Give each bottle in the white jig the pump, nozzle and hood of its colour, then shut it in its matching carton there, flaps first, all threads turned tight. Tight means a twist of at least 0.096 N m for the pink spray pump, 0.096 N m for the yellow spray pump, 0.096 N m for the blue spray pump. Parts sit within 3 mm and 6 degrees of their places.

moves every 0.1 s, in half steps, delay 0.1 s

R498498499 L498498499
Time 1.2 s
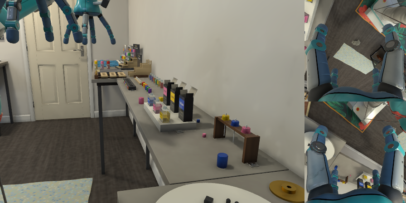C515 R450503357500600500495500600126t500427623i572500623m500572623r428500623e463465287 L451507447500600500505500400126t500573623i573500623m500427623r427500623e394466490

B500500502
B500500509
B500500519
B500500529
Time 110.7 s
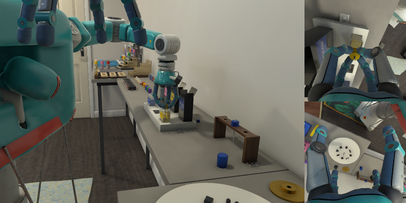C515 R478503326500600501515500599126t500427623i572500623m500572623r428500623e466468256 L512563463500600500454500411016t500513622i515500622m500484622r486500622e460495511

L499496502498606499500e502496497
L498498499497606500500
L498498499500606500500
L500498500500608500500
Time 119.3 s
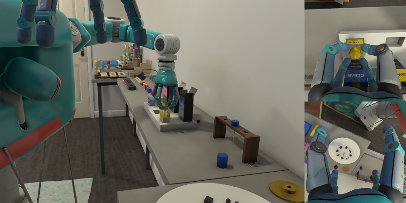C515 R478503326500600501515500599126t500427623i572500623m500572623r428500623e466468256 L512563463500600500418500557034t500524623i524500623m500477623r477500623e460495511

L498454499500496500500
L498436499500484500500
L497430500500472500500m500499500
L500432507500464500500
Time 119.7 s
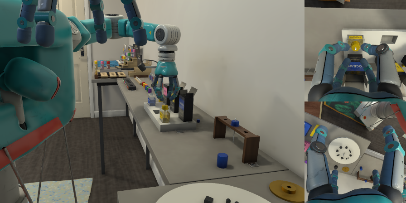C515 R478503326500600501515500599126t500427623i572500623m500572623r428500623e466468256 L512553463500600500413500550036t500525623i525500623m500476623r475500623e459492511

L504440515500462500500
L510454527500464500500
L513468539500464500500
L519480553500462500500
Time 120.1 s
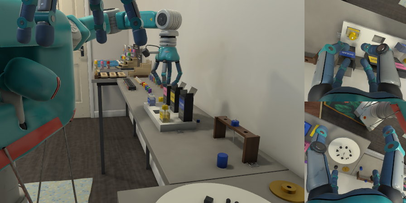C515 R478503325500600501515499599126t500427623i572500623m500572623r428500623e466468256 L513542467500600500403500525036t500525623i525500623m500475623r475500623e456486511

L521490562500462500500
L522496565500464500500
L524496566500464500500
L524494566500464500500
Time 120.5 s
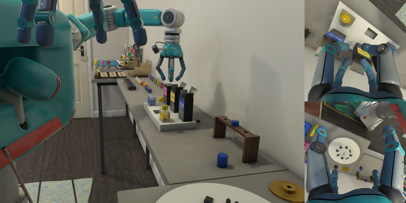C515 R478503326500600501515499599126t500427623i572500623m500572623r428500623e466468256 L518540481500600500400500497036t500525623i525500623m500475623r475500623e453484511

L524494566500464500500
L524496566500462500500
L524496566500462500500e508500499
L522496565500464500500
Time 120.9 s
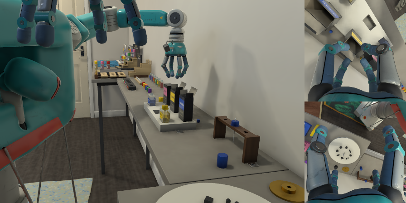C515 R478503326500600501515499599126t500427623i572500623m500572623r428500623e466468256 L523540495499600499405499469036t500525623i525500623m500475623r475500623e453484511

L523494564501464498500
L523496564503464500500
L525494565500464500500
L524496566500464500500
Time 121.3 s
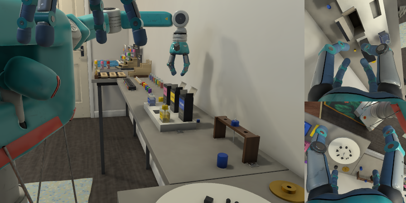C515 R478503326500600501515500599126t500427623i572500623m500572623r428500623e466468256 L528539509500600500417500445036t500525623i525500623m500475623r475500623e456486511

L524502566500464500500
L525514565500462500500
L524530562500464500500
L520558554503470500500
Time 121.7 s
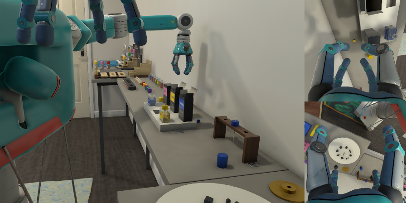C515 R478503326500600501515499599126t500427623i572500623m500572623r428500623e466468256 L534541524500600499435499424036t500525623i525500623m500475623r475500623e462491509

L515584541503478500500
L508598520
L503598507500496500500
L499580502
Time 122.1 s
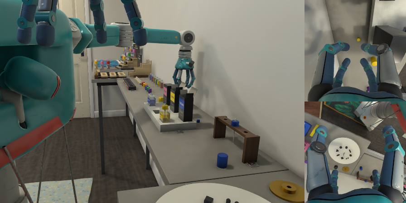C515 R478503326500600501515499599126t500427623i572500623m500572623r428500623e466468256 L536560531499600500445500416036t500525623i525500623m500475623r475500623e468500507

L499558502
L500528500501500498500
hold
L498496499
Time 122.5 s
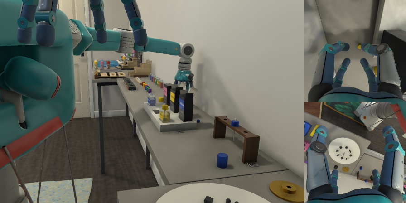C515 R478503326500600501515500599126t500427623i572500623m500572623r428500623e466468256 L536571531500600500446500416036t500525623i525500623m500475623r475500623e469506507

hold
L497500500
L493512503
L489526505t500497500i497500500m500503500r503500500
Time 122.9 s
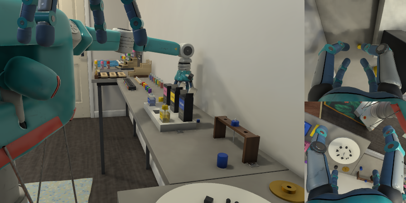C515 R478503326500600501515500599126t500427623i572500623m500572623r428500623e466468256 L536571531500600500446500416036t500525623i525500623m500475623r475500623e469506507

L488534503t500496499i495500499m500505499r504500499
L489534502t500497500i497500500m500503500r502500500
L490530500t500497499i495500499m500504499r504500499
L491524499t500493497i490500496m500510496r510500497
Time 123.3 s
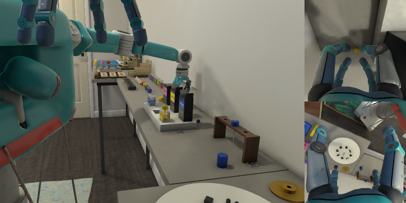C515 R478503326500600501515500599126t500427623i572500623m500572623r428500623e466468256 L534579532500600500446500416029t500521623i521500623m500479623r478500622e468508507

L494514498t500501500i501500500m500499500r500500501
hold
Lt500504502
L499496502t500498501i498500501m500502501r503500501
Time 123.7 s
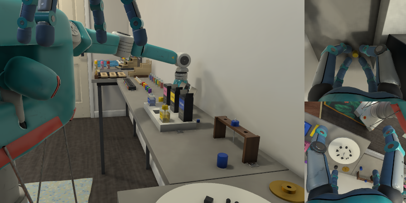C515 R478503326500600501515500599126t500427623i572500623m500572623r428500623e466468256 L533582531500600500446500416028t500521623i520500622m500480622r480500623e467510508

Lt500496500m500503501
Lt500495500i496500500m500504500r505500500
Lt500495500i495500500m500505500r506500500
Lt500495500i495500500m500505500r506500500
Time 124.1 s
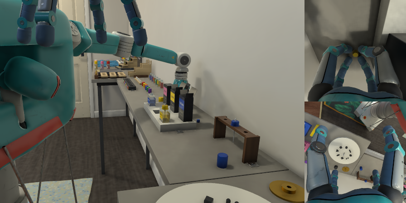C515 R478503326500600501515500599126t500427623i572500623m500572623r428500623e466468256 L533581531500600500446500416021t500517623i517500623m500482623r483500623e467510508

Lt500495500i495500500m500505500r506500500
Lt500495500i495500500m500505500r506500499
Lt500495500i495500500m500505500r506500499
Lt500499500i499500500m500505500r501500499
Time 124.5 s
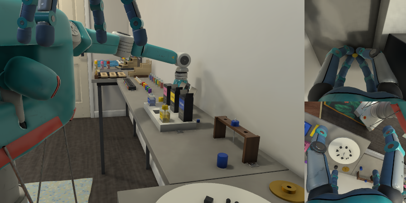C515 R478503326500600501515500599126t500427623i572500623m500572623r428500623e466468256 L533581531500600500446500416011t500512624i513500624m500487623r489500624e467510508

Lt500497498i494500497m500505497r506500497
Lt500492495i488500493m500511493r512500493
Lt500488493i483500490m500516490r518500490
Li483500490
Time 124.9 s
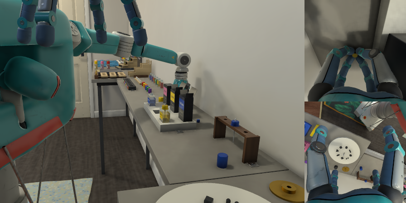C515 R478503326500600501515500599126t500427623i572500623m500572623r428500623e466468256 L533581531500600500446500416008t500511623i511500623m500489623r490500623e467510508

Lr517500490
hold
hold
L504476501
L509454501
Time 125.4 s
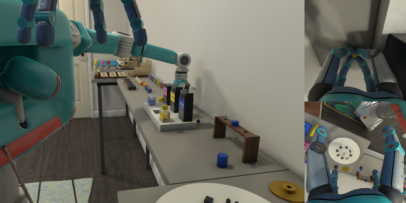C515 R478503326500600501515500599126t500427623i572500623m500572623r428500623e466468256 L533581531500600500446500416008t500510623i511500623m500489623r490500623e467510508

L510430503
L509416501
L503400502
L497392500
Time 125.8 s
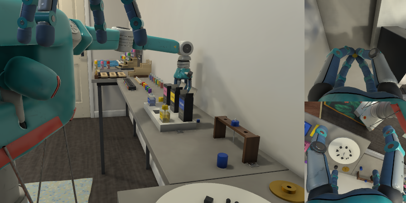C515 R478503326500600500515500599126t500427623i572500623m500572623r428500623e466468256 L536566532500600500446500416008t500510623i511500623m500489623r490500623e468504507

L494388495
L492392487
L484408464
L476428438
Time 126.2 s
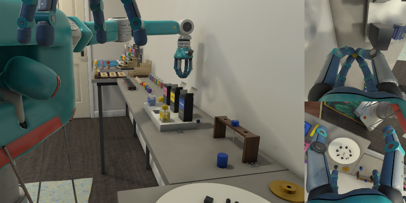C515 R478503326500600500515500599126t500427623i572500623m500572623r428500623e466468256 L535543530500600500446500416008t500510623i511500623m500489623r490500623e466495508

L467460417
L463490404
L462508399
L462514399
